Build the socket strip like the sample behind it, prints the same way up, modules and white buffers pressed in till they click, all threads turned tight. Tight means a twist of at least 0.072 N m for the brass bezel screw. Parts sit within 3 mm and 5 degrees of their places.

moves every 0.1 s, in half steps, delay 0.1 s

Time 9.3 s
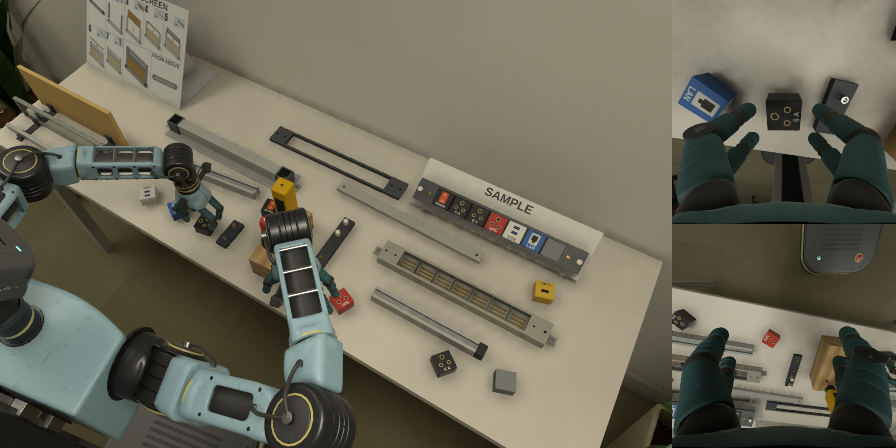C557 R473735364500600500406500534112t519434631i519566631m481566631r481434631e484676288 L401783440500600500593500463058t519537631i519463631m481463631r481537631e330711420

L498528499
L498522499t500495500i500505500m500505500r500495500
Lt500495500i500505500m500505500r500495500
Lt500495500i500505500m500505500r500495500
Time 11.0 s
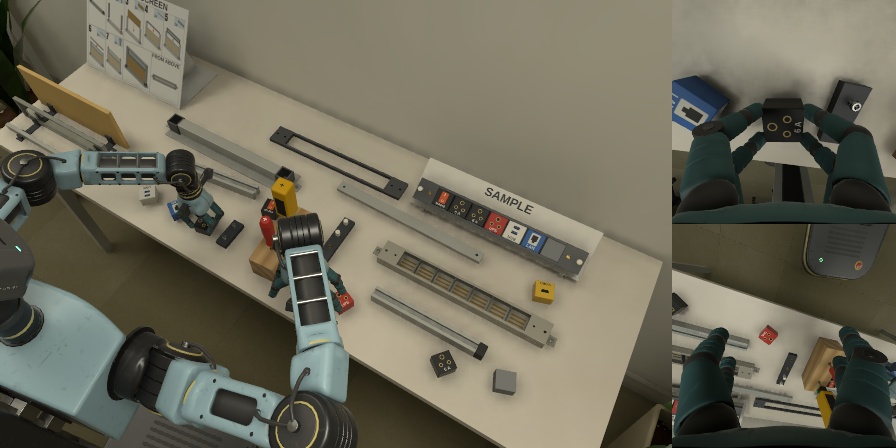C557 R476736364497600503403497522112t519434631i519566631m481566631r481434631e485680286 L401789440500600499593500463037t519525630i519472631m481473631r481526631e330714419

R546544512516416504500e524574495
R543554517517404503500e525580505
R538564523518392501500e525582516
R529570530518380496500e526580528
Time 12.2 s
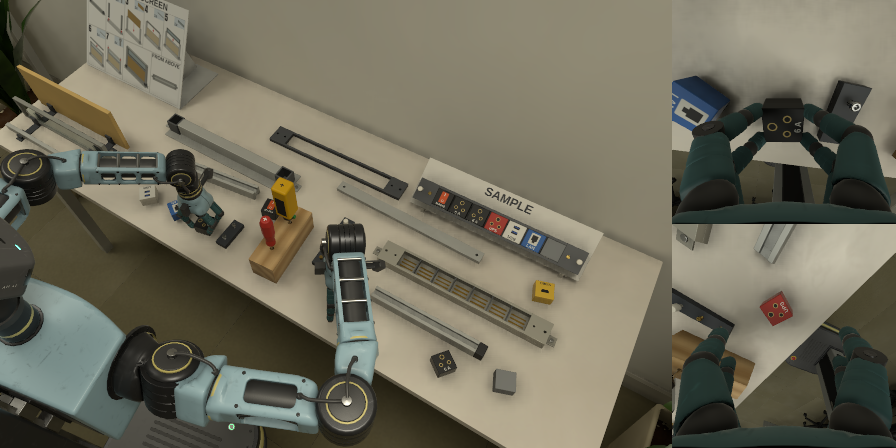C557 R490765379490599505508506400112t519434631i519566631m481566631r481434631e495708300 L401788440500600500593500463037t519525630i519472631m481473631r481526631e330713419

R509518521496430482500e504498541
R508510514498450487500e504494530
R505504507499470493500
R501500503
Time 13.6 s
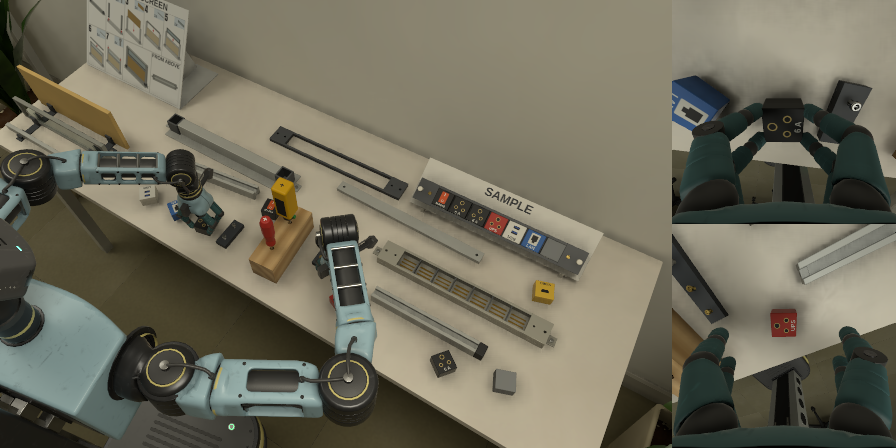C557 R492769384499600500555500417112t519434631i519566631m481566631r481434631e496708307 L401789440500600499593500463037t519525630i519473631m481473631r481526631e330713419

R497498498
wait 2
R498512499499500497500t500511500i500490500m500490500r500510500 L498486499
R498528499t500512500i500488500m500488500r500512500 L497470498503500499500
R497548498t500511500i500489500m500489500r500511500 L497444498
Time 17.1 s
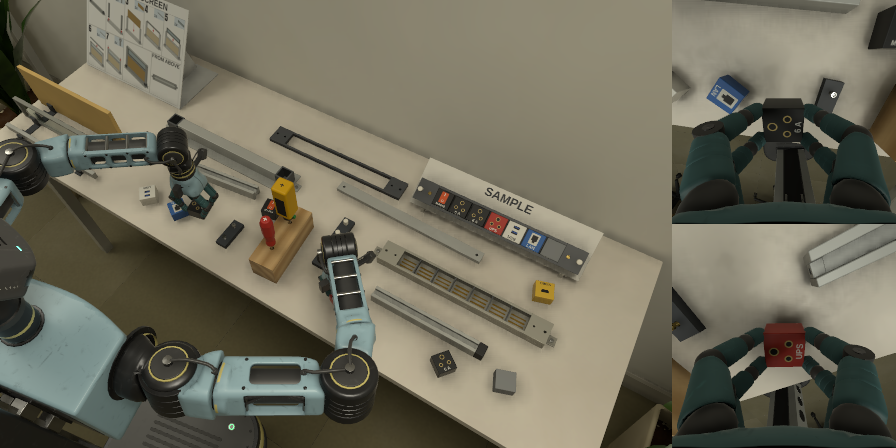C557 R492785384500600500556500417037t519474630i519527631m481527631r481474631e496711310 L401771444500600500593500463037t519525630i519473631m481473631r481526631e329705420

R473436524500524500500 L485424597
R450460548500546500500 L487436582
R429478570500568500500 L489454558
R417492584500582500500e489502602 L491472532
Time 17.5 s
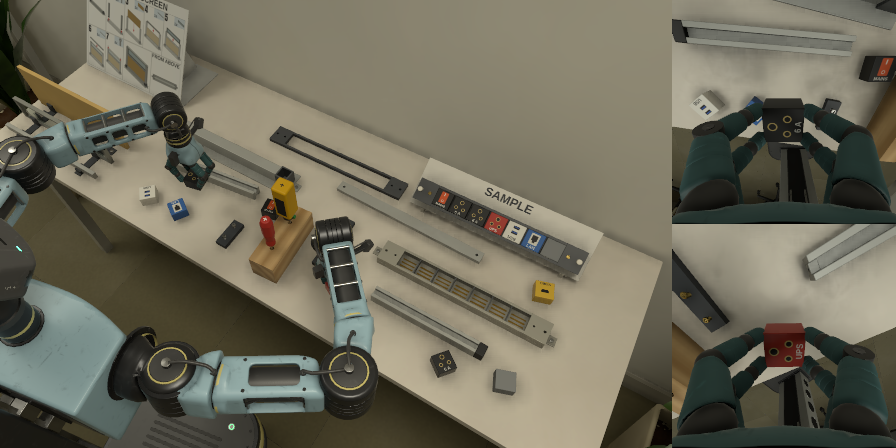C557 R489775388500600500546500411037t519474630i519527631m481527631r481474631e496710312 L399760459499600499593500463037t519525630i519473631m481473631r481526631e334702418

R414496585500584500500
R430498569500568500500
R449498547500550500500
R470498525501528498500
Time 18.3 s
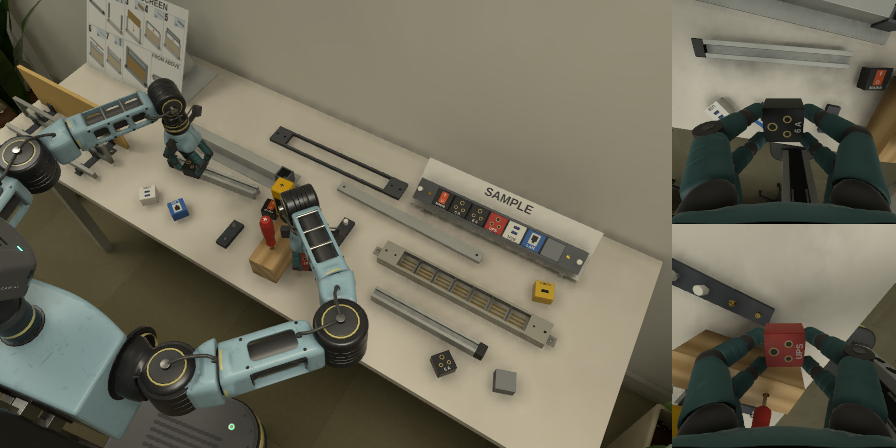C557 R473774404501600499492499400037t519474630i519527631m481527631r481474631e493711331 L399756463499600500593501463037t519525630i519473631m481473631r481526631e337701418

hold
hold
hold
B502498498
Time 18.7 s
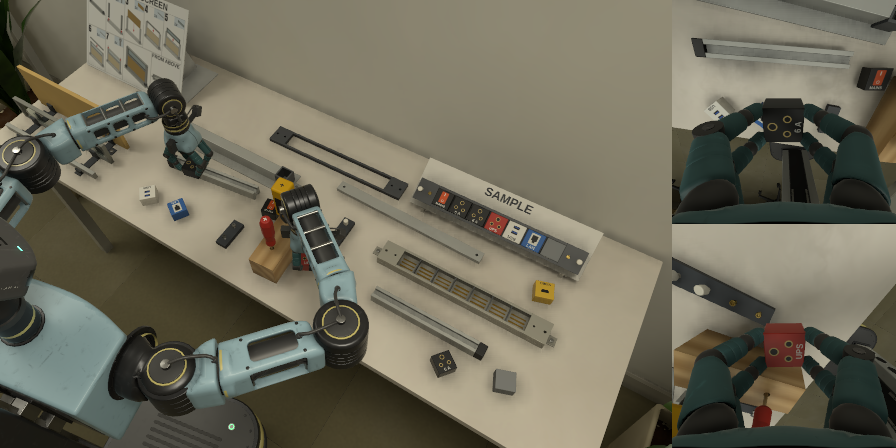C557 R473774405500600500492500400037t519474630i519527631m481527631r481474631e493711331 L399756463499600500593501463037t519525630i519473631m481473631r481526631e337701418

B507492491
B514483480
B522473469
R507504499499500502500 B529465460
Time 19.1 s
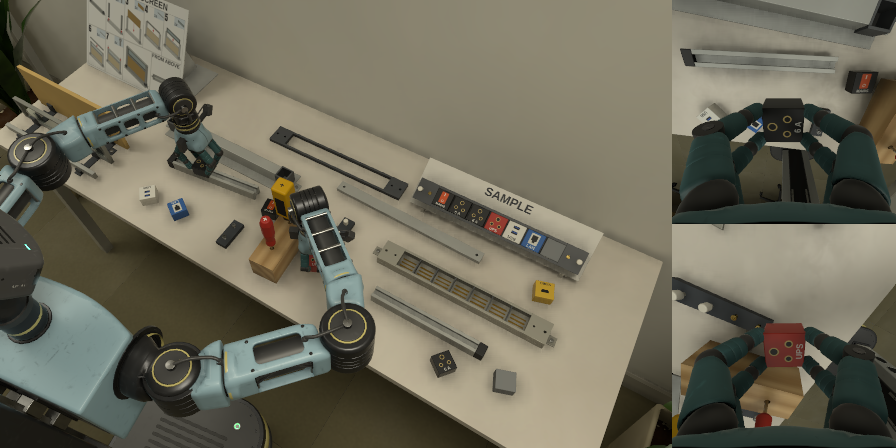C557 R481773403501600500488500401037t519474630i519527631m481527631r481474631e497711329 L408756464500600500591500459037t519525630i519473631m481473631r481526631e343701420

B535458452
B538452446
Lt500468486i500551465 B541448441
B542446439
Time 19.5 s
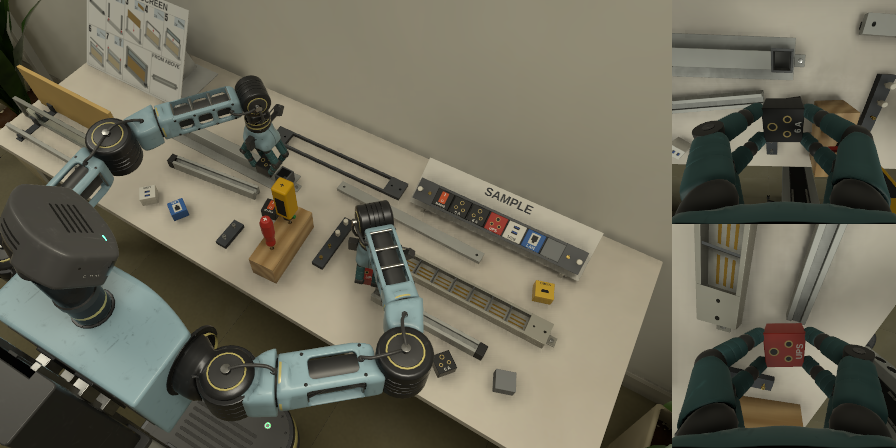C557 R515774393500600499474499403037t519474630i519527631m481527631r481474631e518711319 L452757464500600500585500447037t519525630i519473631m481473631r481526631e378701428

B542446439
B541448441
L497498498 B538452445
B534457451
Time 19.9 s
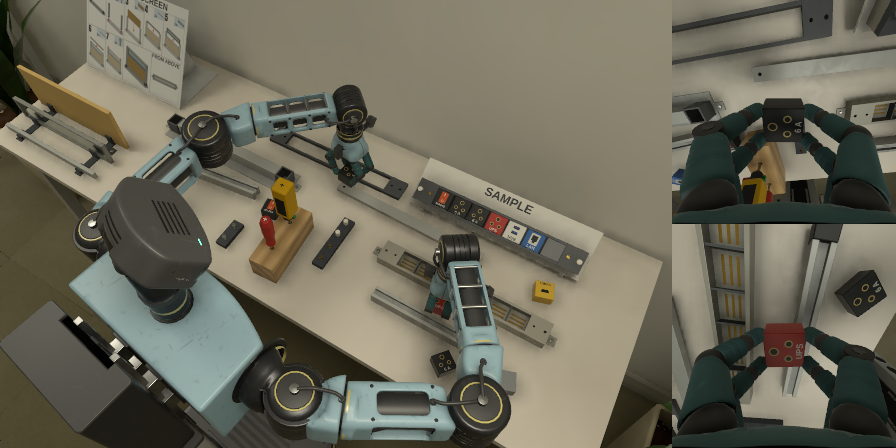C557 R549774376500600500459500409037t519474630i519527631m481527631r481474631e544711299 L498756455499600500575501434037t519526630i519473631m481473631r481526631e424701432

B529463458
B524471467
B517481477
B509490488
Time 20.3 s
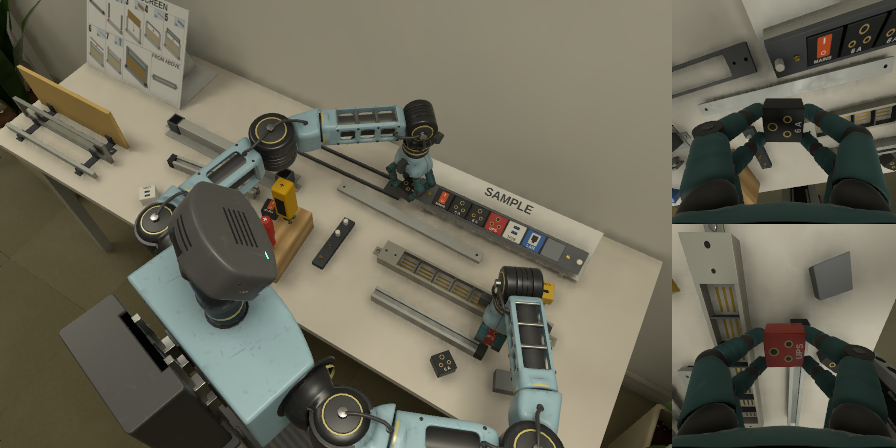C557 R576774357499600500448500415037t519474630i519527631m481527631r481474631e559711283 L537756443499600501566501425037t519526630i519473631m481473631r481526631e458701430

hold
hold
hold
hold
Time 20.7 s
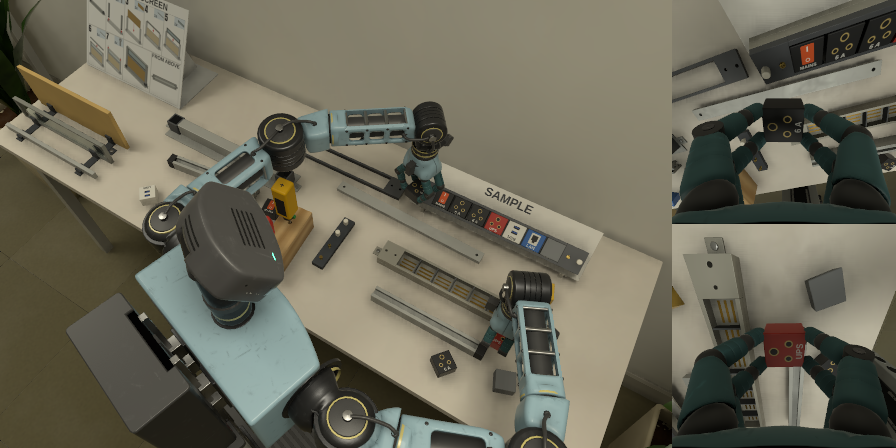C557 R578774355500600500447500415037t519474630i519527631m481527631r481474631e562711280 L539756442500600500565501424037t519526630i519473631m481473631r481526631e463701429

hold
hold
hold
L495498497
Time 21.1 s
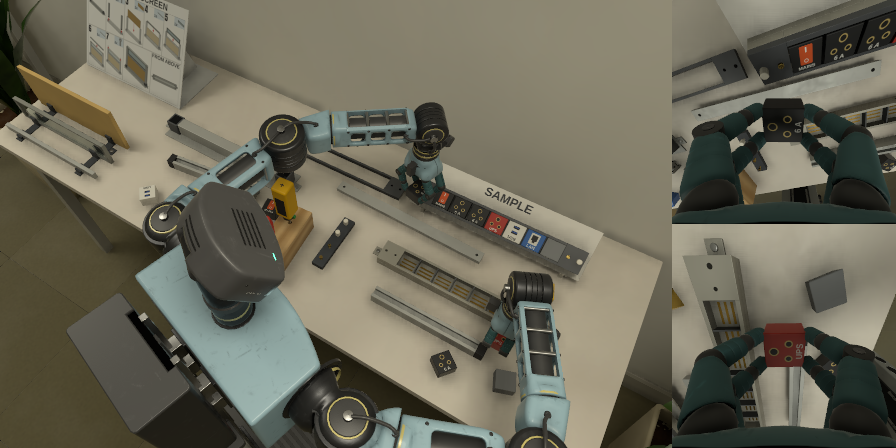C557 R578774355500600500447500415037t519474630i519527631m481527631r481474631e562711280 L540756441499600500565501424037t519526630i519473631m481473631r481526631e464701429

L497502489498508499500
L499508477499520497500
L502520455499542497500
L506530432501564498500
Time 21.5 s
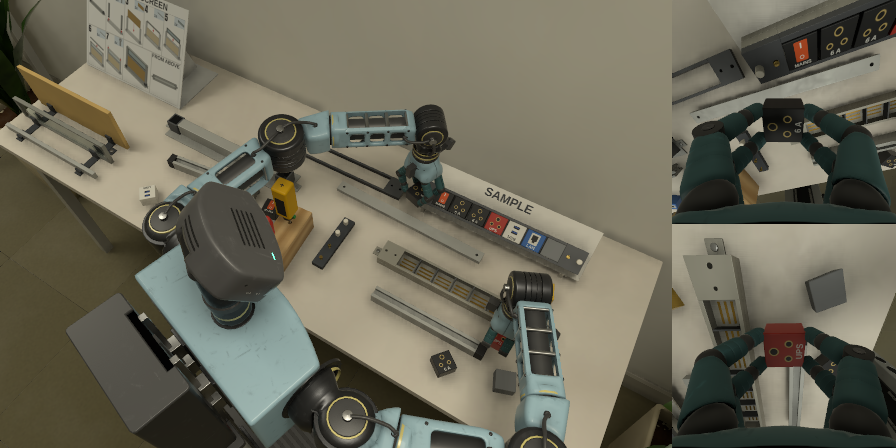C557 R578774355500600500447500415037t519474630i519527631m481527631r481474631e562711280 L540757439500600500560500420037t519526630i519473631m481473631r481526631e463701429

L509542405500590500500
Rt500533484i500449465 L511550385500610500500
L513554374498620499500
L513554374498620499500
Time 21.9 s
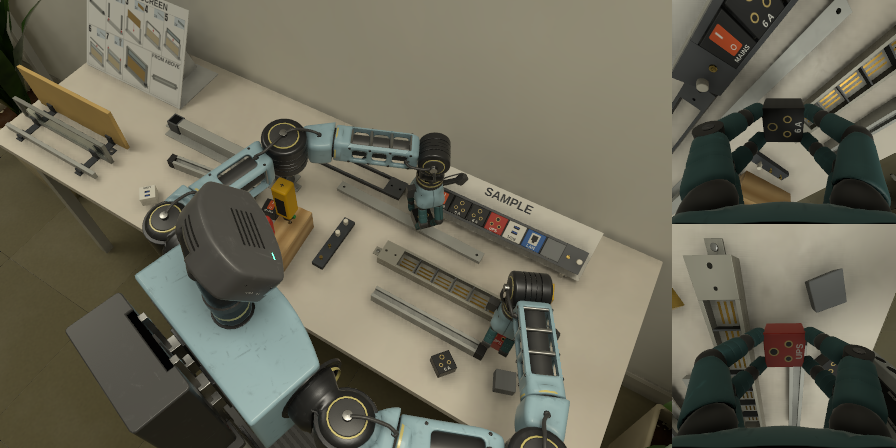C557 R578774355500600500447500415037t519474630i519527631m481527631r481474631e562711280 L541763427500600501523501403037t519526630i519473631m481473631r481526631e464704428

L509548388498606499500
L508542408498588499500
L504538436498560499500
L502536460498536499500
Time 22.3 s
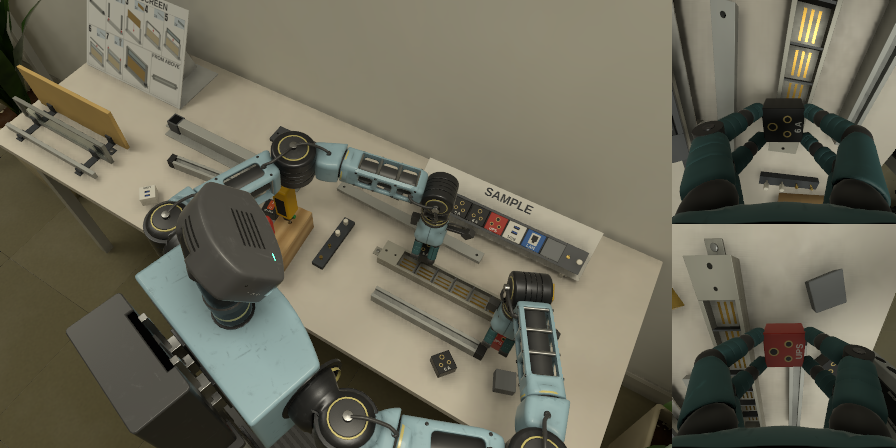C557 R578774355500600500447500415037t519474630i519527631m481527631r481474631e562711281 L543772408500600500462500408037t519526630i519473631m481473631r481526631e469708424

L499534481500518500500
L498530492
hold
L498508499
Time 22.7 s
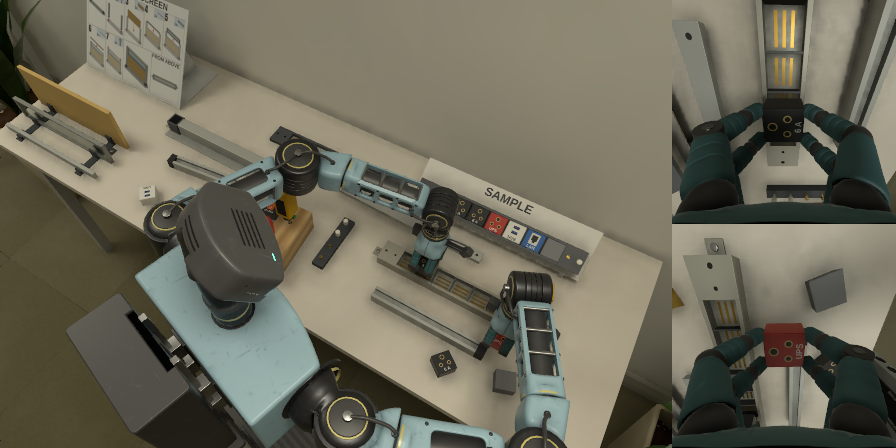C557 R578774355500600500447500415037t519474630i519527631m481527631r481474631e562711281 L544778403500600500447500415037t519526630i519473631m481473631r481526631e470711422

hold
hold
hold
L495502504490500494500
L493506508480500491500
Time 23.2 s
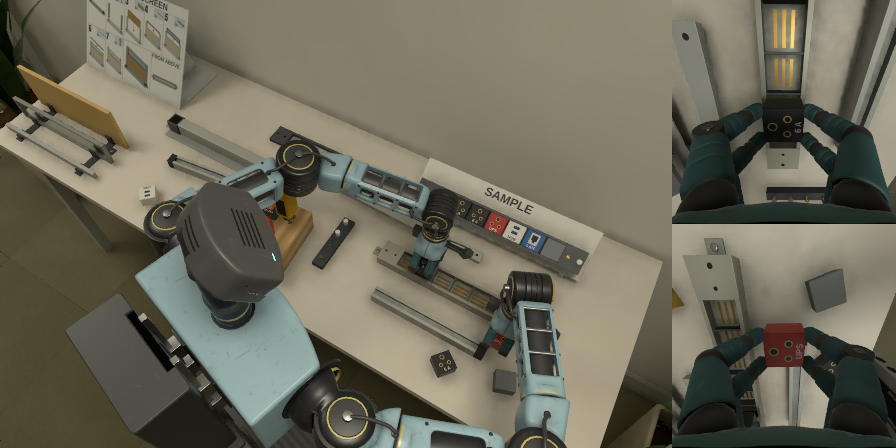C557 R578774355500600500447500415037t519474630i519527631m481527631r481474631e562711281 L544779403500600500447500415037t519526630i519473631m481473631r481526631e470712421

L493514508480500491500
L494516506
L496516503497502498500
L497512501504500500500
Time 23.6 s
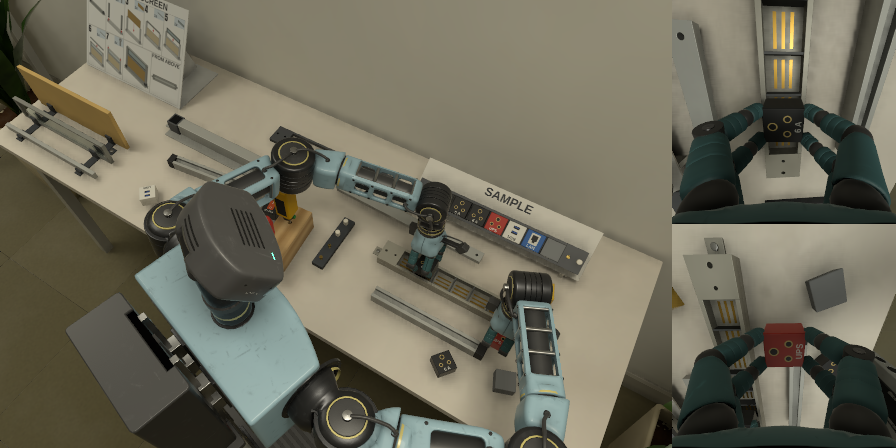C557 R578774355500600500447500415037t519474630i519527631m481527631r481474631e562711281 L544781404504599490447494416037t519526630i519473631m481473631r481526631e467714425

L497514496513500505500
L499516493519500506500
L499522493518500505500
L498528495
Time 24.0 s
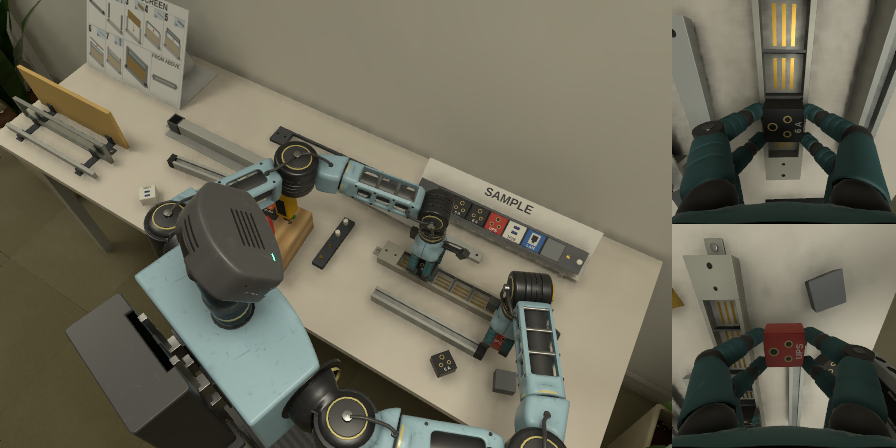C557 R578774355500600500447500415037t519474630i519527631m481527631r481474631e562711280 L544783403501600497446499416037t519526630i519473631m481473631r481526631e469714423

L499536497
L498538499
L498536499
Lt500466483i500550468m500550468
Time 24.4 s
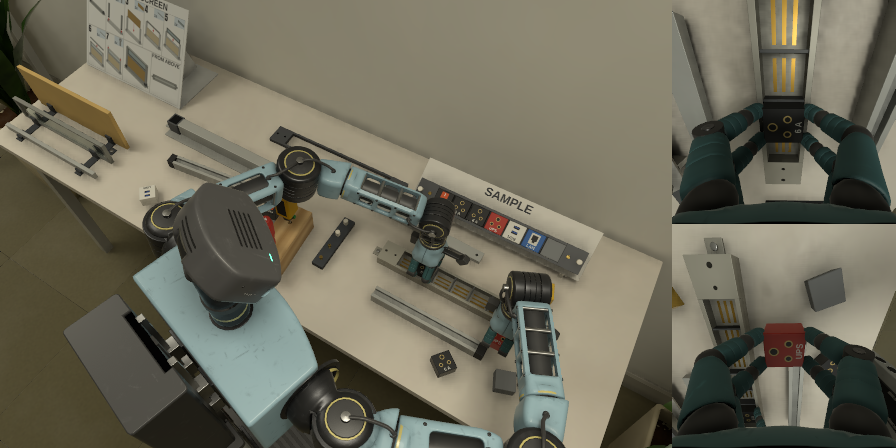C557 R578774355500600500447500415037t519474630i519527631m481527631r481474631e562711281 L544786403501600501446501416036t519526630i519473631m481473631r481526630e471715420

L497520501
L497508501
L497500501
L497494501
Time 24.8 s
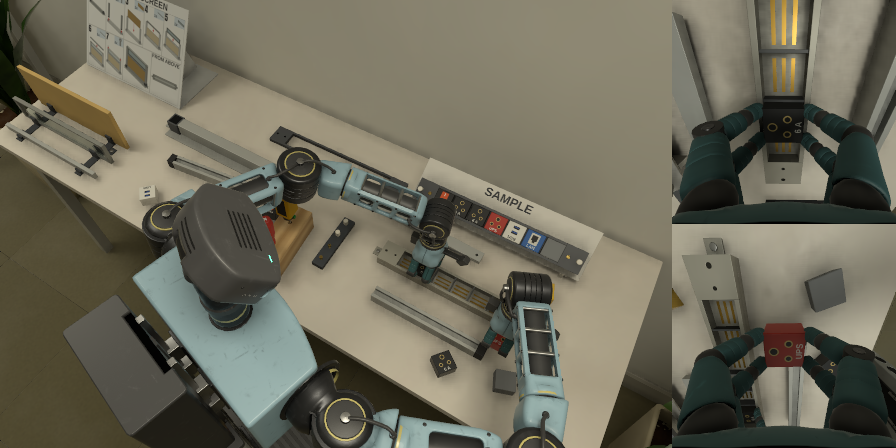C557 R578774355500600500447500415037t519474630i519527631m481527631r481474631e562711281 L544786403501600501446501416036t519525630i519473631m481473631r481526630e471715420

hold
L497494501
hold
hold
hold
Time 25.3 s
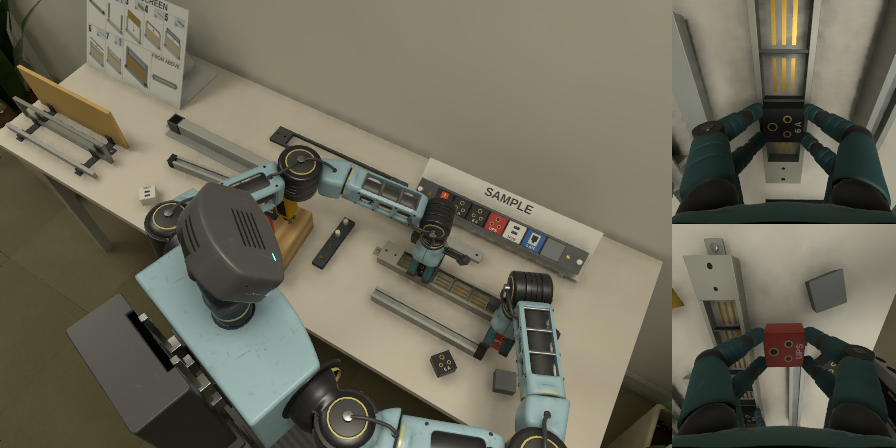C557 R578774355500600500447500415037t519474630i519527631m481527631r481474631e562711281 L544786403500600501446501416036t519525630i519473631m481473631r481526630e471715421

L497496501497500501500t500481494i500530489m500529489r500471489
R497498501501500498500 L497498501t500499500i500499500m500500499r500500499
Lt500502500i500498500m500498500r500502500
L497496501t500504500i500496500m500496500r500504500
L497486501t500507500i500494500m500494500r500507500
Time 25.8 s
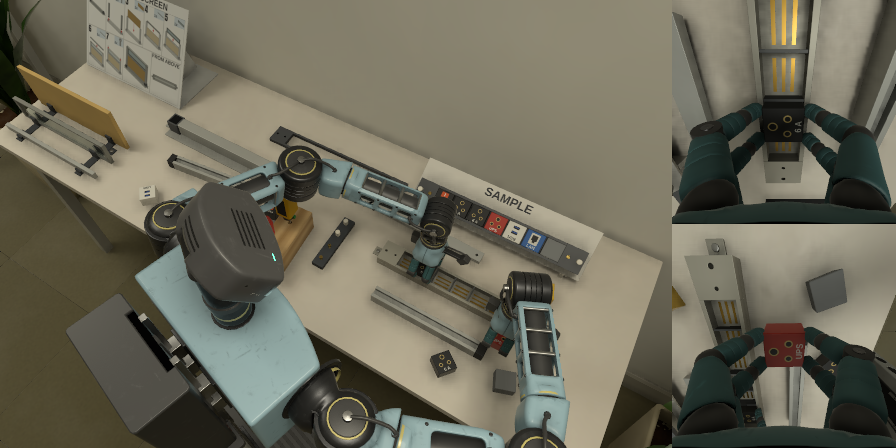C557 R578774355500600500447500415037t519474630i519527631m481527631r481474631e562711280 L544786403500600500446500416042t519528630i519470631m481471631r481529630e471715420

L497472501t500503500i500498500m500498500r500503500
R491498511 L496452500t500506500i500494500m500494500r500506500
R485496526 L492438502i500496500
R474496559 L477440512
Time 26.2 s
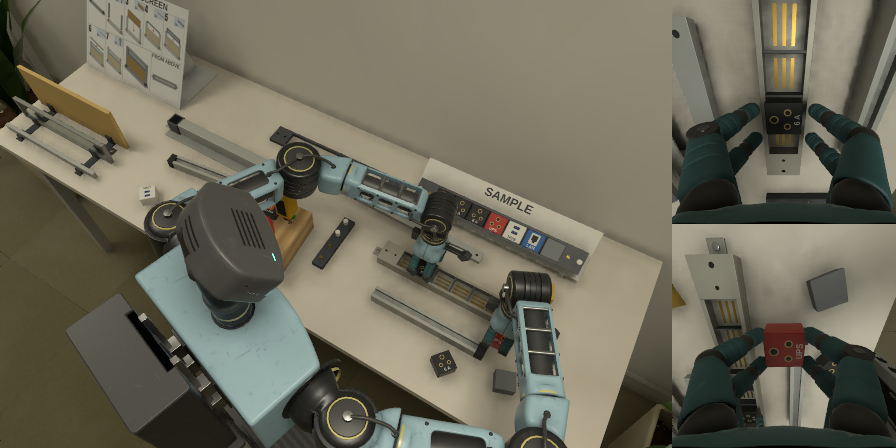C557 R578774355500600500447500415037t519474630i519527631m481527631r481474631e562711281 L544782403500600500446500416050t519533630i519467631m481467631r481533631e470713421

R463496587 L456456526t500502500
R450498619 L424474547
R442498637 L398488565t500501501
R442498633 L384494573
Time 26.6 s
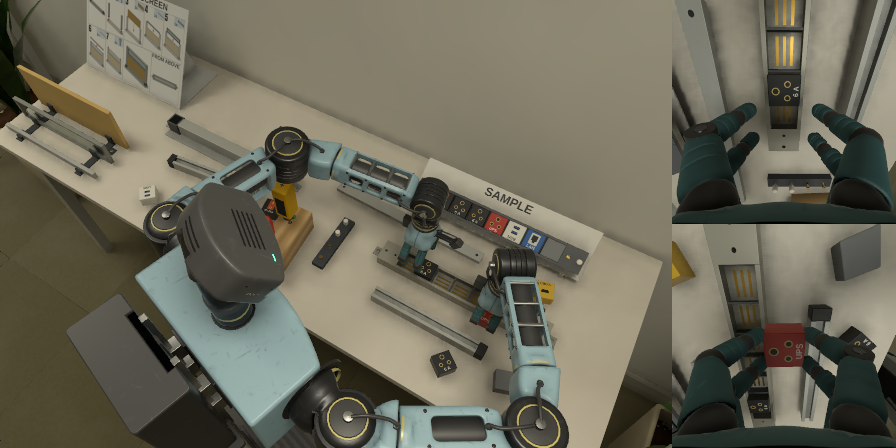C557 R574774367500600500447500415037t519474630i519527631m481527631r481474631e563712292 L539774406500600500446500416057t519536630i519464631m481463631r481536631e465709428

R449500613 L386496569
R463508580 L408498554
R477518549 L436498538
R489526524 L463500521
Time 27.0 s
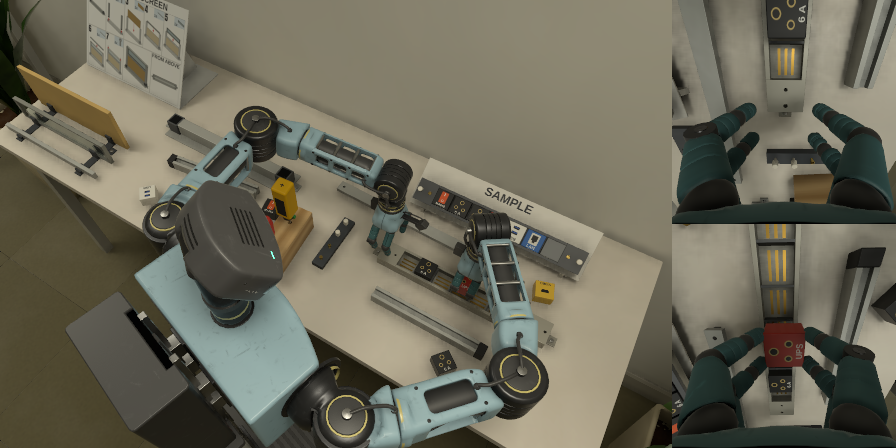C557 R565774387500600499447500415037t519474630i519527631m481527631r481474631e561713311 L521773418501600500446500416058t519537631i519463631m481463631r481536631e448707441

R497528510
R499520502t500533485m500449465r500549469
hold
hold
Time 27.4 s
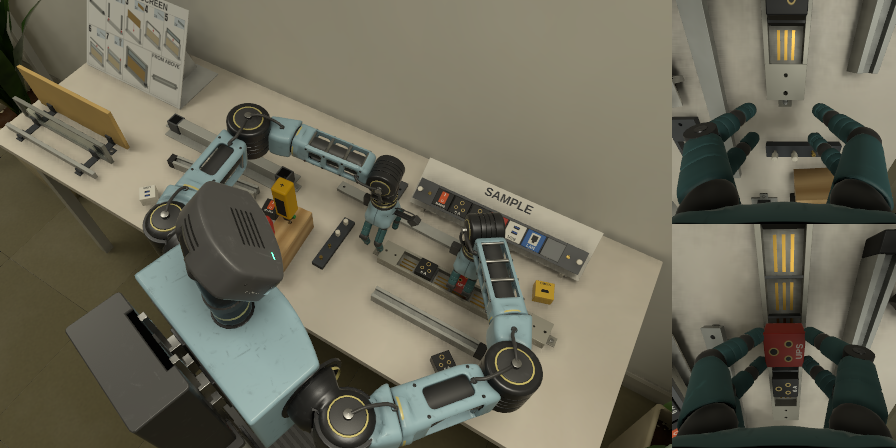C557 R564779390500600500447500415037t519474630i519527631m481527631r481474631e560715314 L517773421500600500446500416058t519537631i519463631m481463631r481536631e444707443

hold
L498498499
R498498499
R500500500498500508500
R504506497496500520500
R505512498494500527500
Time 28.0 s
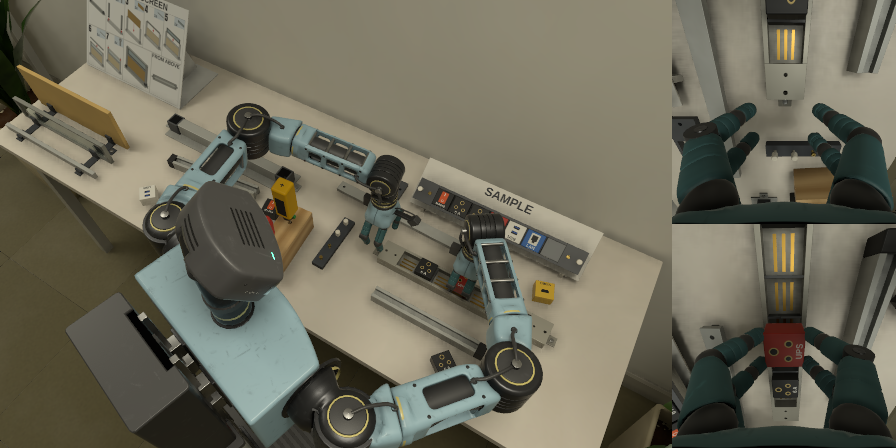C557 R564779390500600500447500415037t519474630i519527631m481527631r481474631e560715314 L517773421500600500446500416058t519537631i519463631m481463631r481536631e444707443

R505516498
R503516499
R501514498500500500500
R499512497503500490500
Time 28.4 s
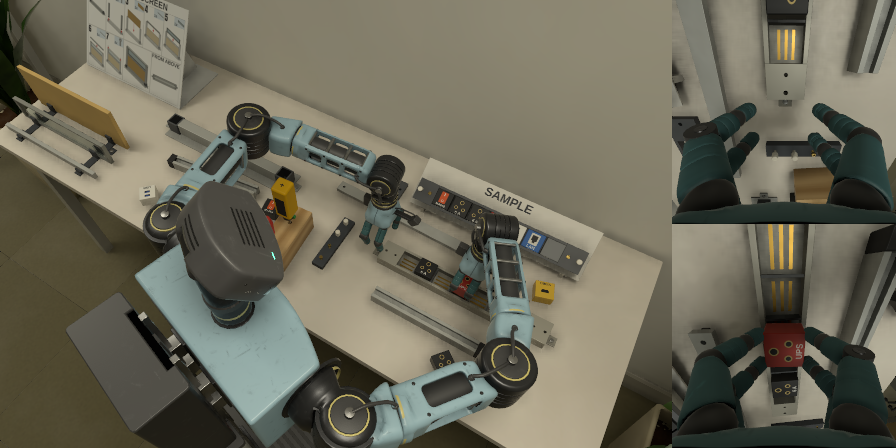C557 R565781390488599497447491416037t519474630i519527631m481527631r481474631e558717316 L517773421500600500446500416058t519537631i519463631m481463631r481536631e444707443

R494514499503500481500
R490520497503500479500
R492528498
R497534498
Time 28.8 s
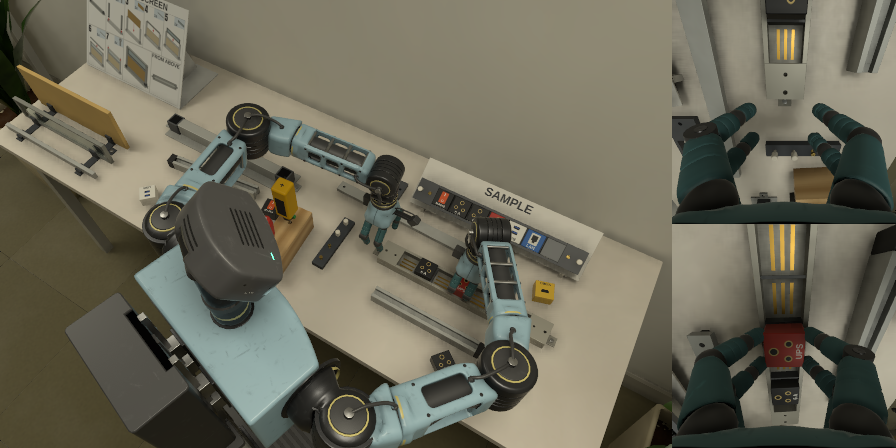C557 R565783390495600499447496415037t519474630i519527631m481527631r481474631e559717315 L517773421500600500446500416058t519537631i519463631m481463631r481536631e444707443

R497538498
R498540499t500534483i500450467m500450467r500549468
R498538499500500500500
R498526499
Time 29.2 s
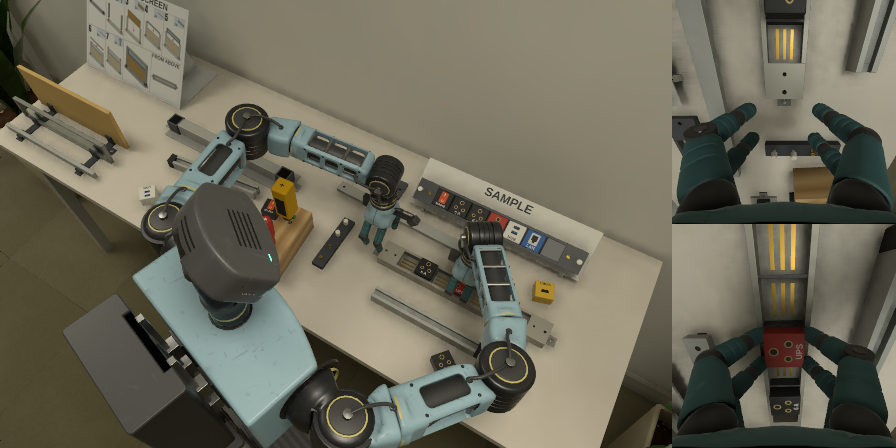C557 R564786390499600499446499416036t519474630i519527631m481527631r481474630e559718316 L516773420500600500446500416058t519537631i519463631m481463631r481536631e444707443

R499514497
R499504497
R499496497
R498494499
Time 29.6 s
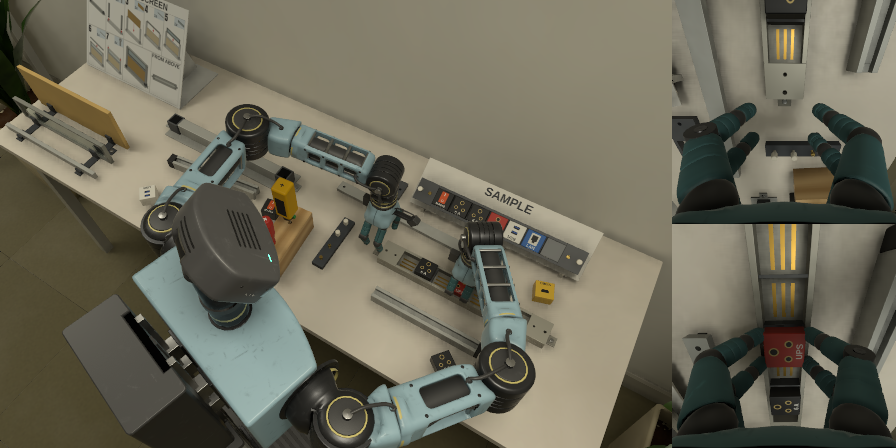C557 R564786390499600499447499416036t519474630i519527631m481527631r481474630e559718315 L517773421500600500446500416058t519537631i519463631m481463631r481536631e445707443

R498494499
hold
R498494499
hold
hold
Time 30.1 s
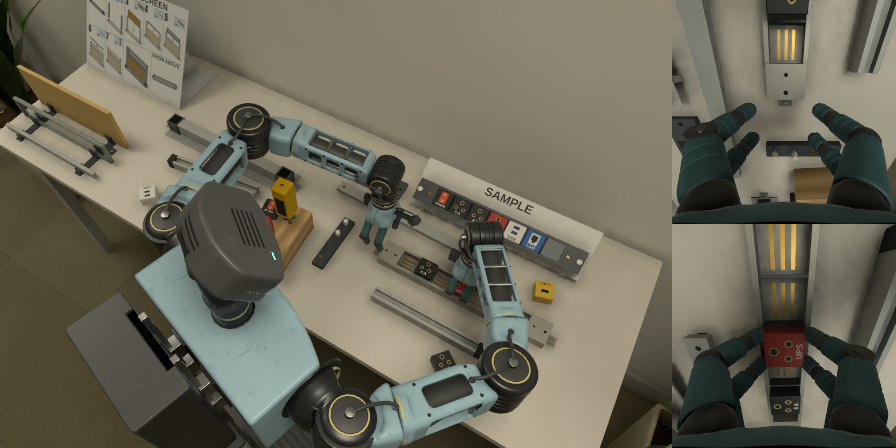C557 R564786390498600499447499415037t519474630i519527631m481527631r481474630e559718315 L517773421500600500446500416058t519537631i519463631m481463631r481536631e444707443

R498496499501500498500t500518494i500470489m500470489r500529489 L497488498
R498496499502500497500t500500499i500500499m500500499r500500499 L498472499
Rt500498500i500502500m500502500r500498500 L498440499e498466499
R498496499t500496500i500504500m500504500r500496500e500492504 L498412499e499456497
R498486499t500493501i500506500m500507500r500493500 L498380499
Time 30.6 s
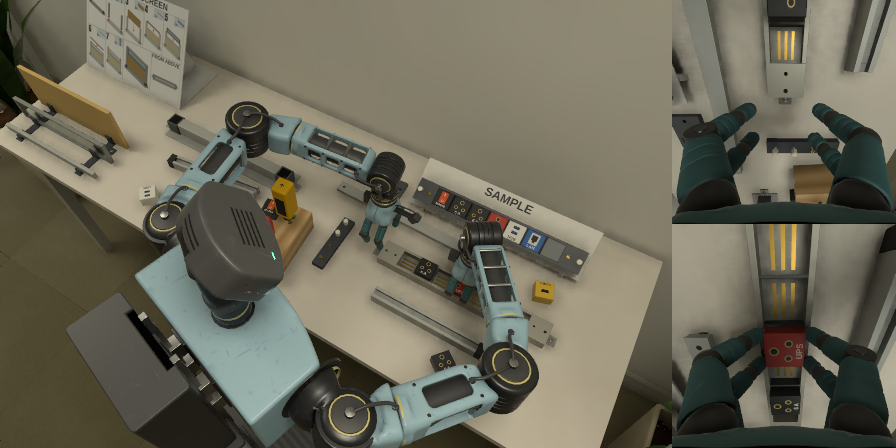C557 R564786390499600500447499415040t519473630i519529631m481529631r481473631e559718315 L517771421500600500446500416058t519537631i519463631m481463631r481536631e444705443

R498474499t500497501i500502500m500502500r500497500 L497362498
R497456496t500494501i500506500m500506500r500493500 L492354502
R496440495i500504500m500504500 L481356505
R488440484t500496500 L457374520500496500500
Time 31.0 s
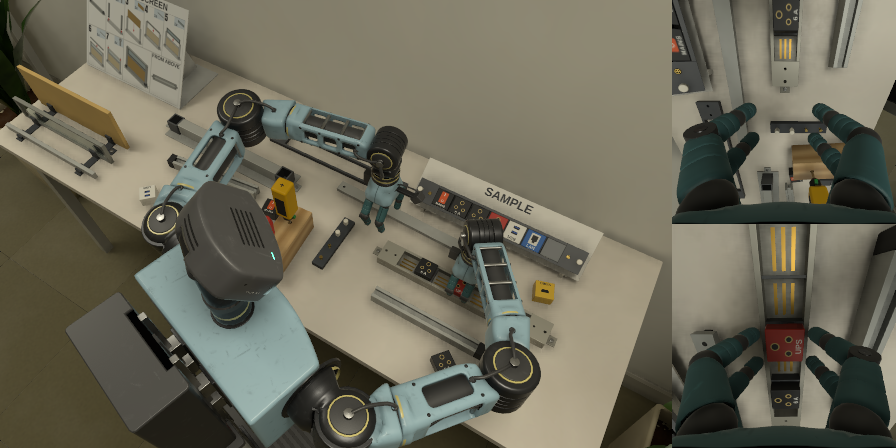C557 R565783390500600500446500416049t519467631i519533631m481533631r481468631e559716314 L517752421500600500447500415058t519537631i519463631m481463631r481536631e443696443

R480450470 L430400539500494500500
R476468464 L400436566500490500500
R476484464 L378464588499488502500
R484494475 L363486602499488502500e368512523
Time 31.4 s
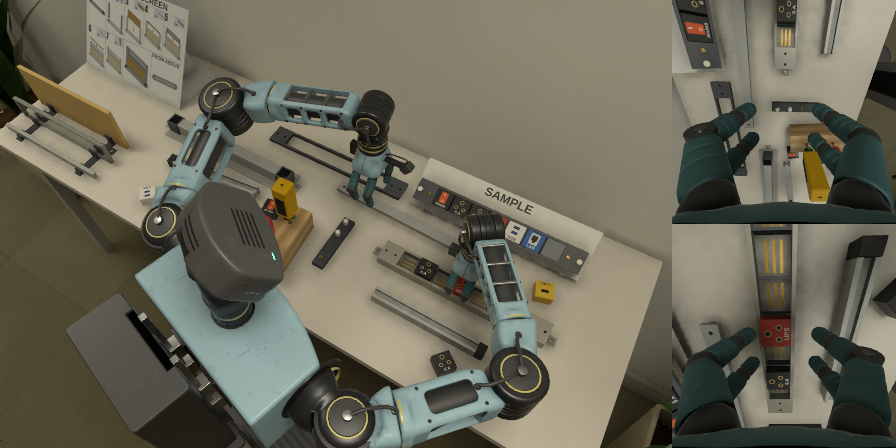C557 R562774387500600500447500415057t519463631i519536631m481537631r481463631e561712310 L508731426501600500449501414058t519537631i519463631m481463631r481536631e434690445

L357496608501488503500e360518514
R496498495 L349500604501488503500
L343502594501488503500
L334508573501488503500
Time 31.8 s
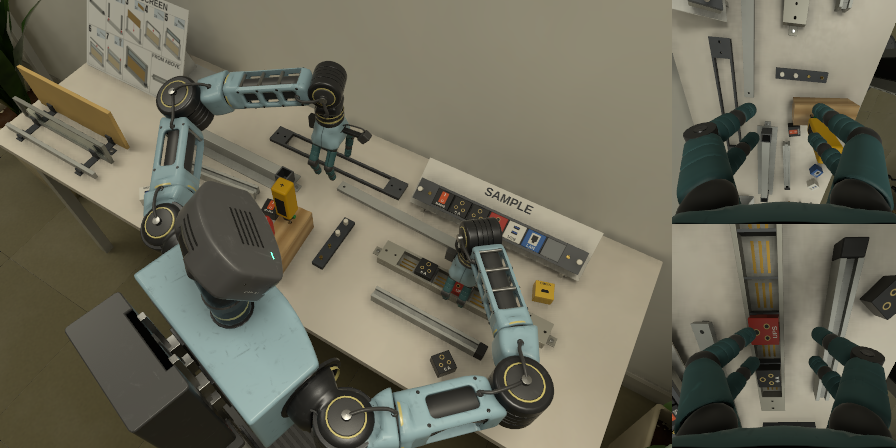C557 R560773384500600500447500415057t519463631i519537631m481537631r481463631e562712307 L486729443501600500455500411058t519537631i519463631m481463631r481536631e411692448

L330520550501488503500
L341542524501488503500
L358566504501488503500
L395594492501490503500
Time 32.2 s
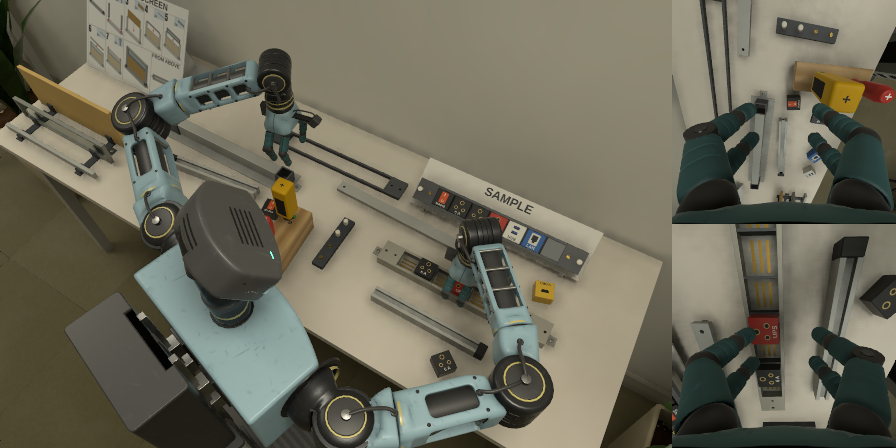C557 R560773384500600500447500415057t519463631i519537631m481537631r481463631e562712307 L460732454501600500461501408058t519537631i519463631m481463631r481536631e386700443

L430614491
L464626491498496503500
L482630495
L493630496
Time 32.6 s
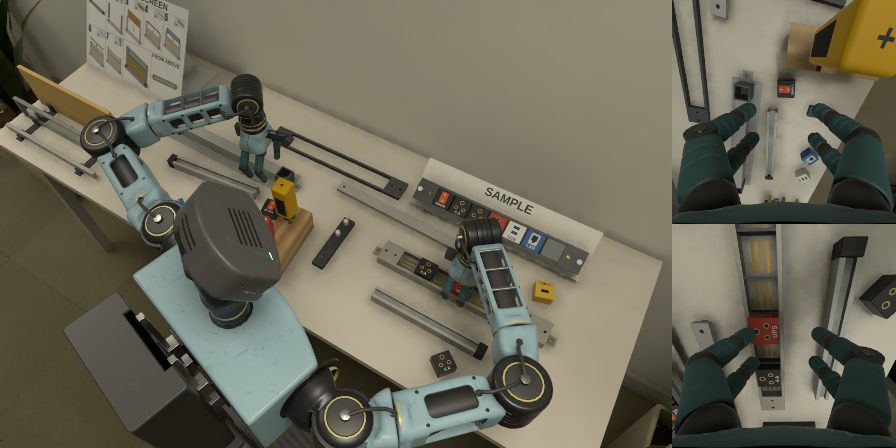C557 R560773384500600500446500416057t519463631i519537631m481537631r481463631e562712307 L446749453501600500465500406058t519537631i519463631m481463631r481536631e372706434

R499500497 L497630496
L498620495
L500606496
L499580497
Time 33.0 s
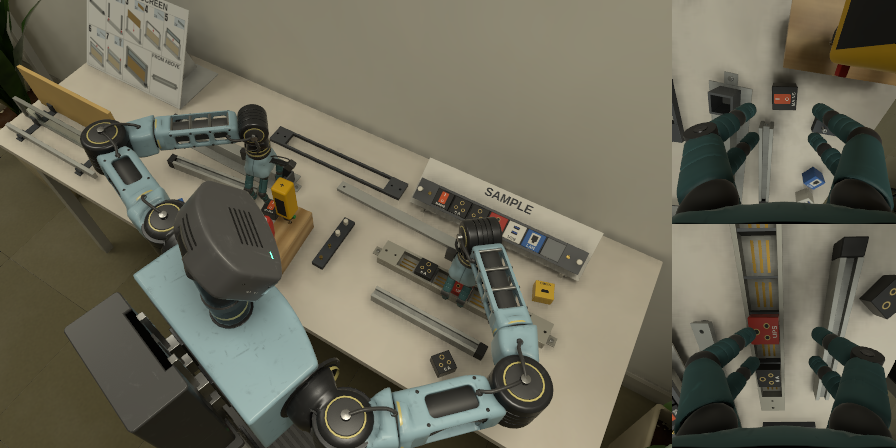C557 R560773384500600500447500415057t519463631i519537631m481537631r481463631e562712307 L445770453500600499465499406058t519537631i519463631m481463631r481536631e371708434

L499554497
L499528497
hold
hold
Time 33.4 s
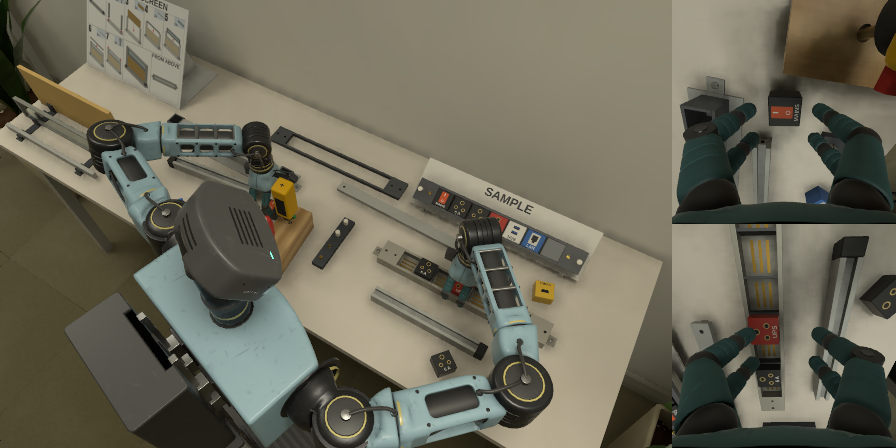C557 R560773384500600500447500415057t519463631i519537631m481537631r481463631e562712307 L445781453500600499465499406058t519537631i519463631m481463631r481536631e373709435

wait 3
R501500498
R502500497 L502498497
hold
hold
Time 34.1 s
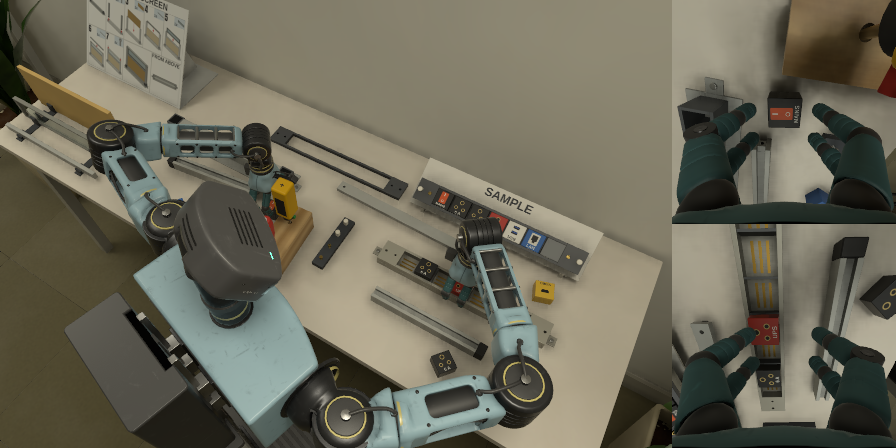C557 R560773384500600500447500416057t519463631i519537631m481537631r481463631e562712307 L445781453500600499465499406058t519537631i519463631m481463631r481536631e373709435

hold
hold
L499510497503502499500
L499520497503504499500
L499530497
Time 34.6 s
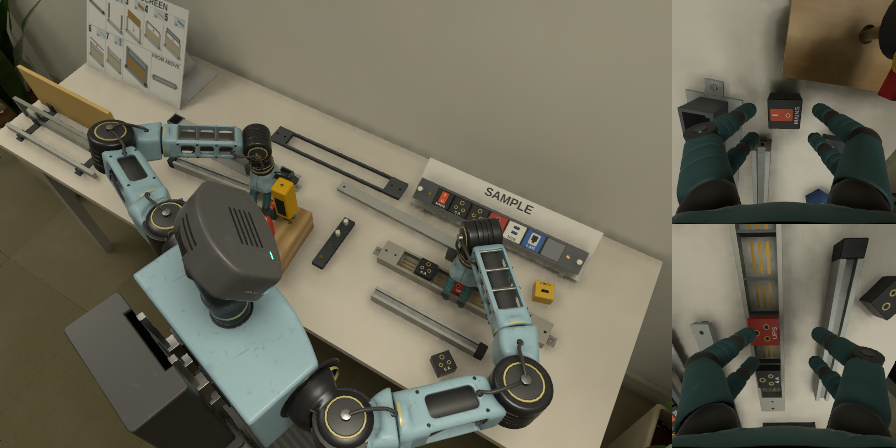C557 R561773384500600500447500415057t519463631i519537631m481537631r481463631e562712307 L445782452500600500465500406058t519537631i519463631m481463631r481536631e373709435

L499534497t500495500i500505500m500505501r500495501
L498528499
L499520497t500495500i500505500m500505500
L498512499t500495500i500505500m500505500r500495500
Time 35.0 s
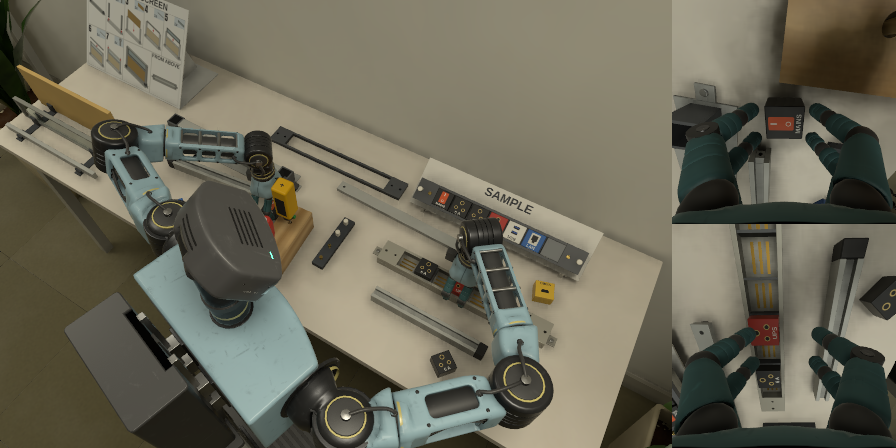C557 R561773384500600500447500416057t519463631i519537631m481537631r481463631e562712307 L445787452500600500463500407052t519534631i519466631m481466631r481533631e374709436

Lt500495500i500505500m500505500r500495500
Lt500495500i500505500m500505500r500495500
Lt500495500i500505500m500505500r500495500
Lt500493498i500510498m500510498r500490498
Lt500479493i500531489m500532488r500468488
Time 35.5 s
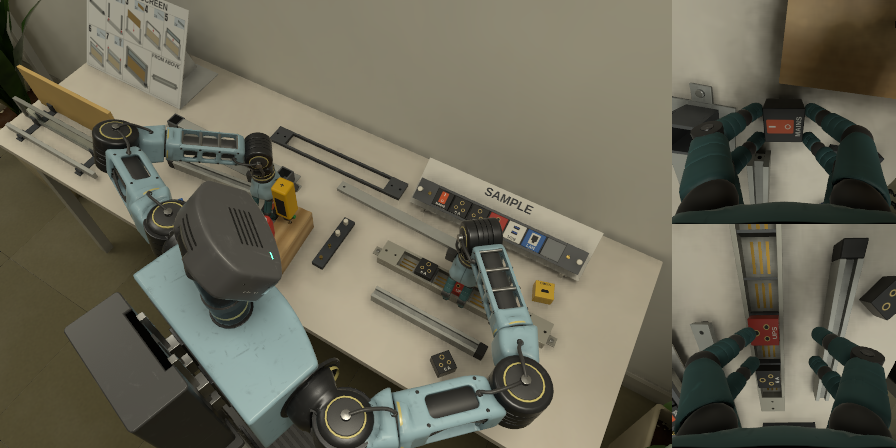C557 R561773384500600500447500416057t519463631i519537631m481537631r481463631e562712307 L445789452500600500463500407041t519528632i519471631m481471631r481528632e374709436

Lt500467484i500548473m500548472r500453472
Lt500465482i500552466m500552466r500449466
R499498490500494500500 L499492497
R495500476500486500500 L499480497r500451468
